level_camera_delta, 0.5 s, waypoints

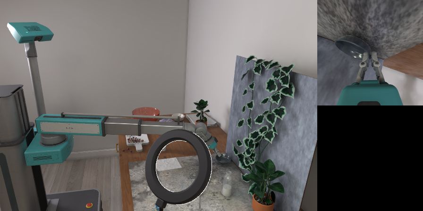R 357 759 1244, 57 82 -4, -41 32 86, 3. Camera 794, 0 34 94, 100 0 0

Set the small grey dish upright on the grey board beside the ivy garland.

R512503504500500504497
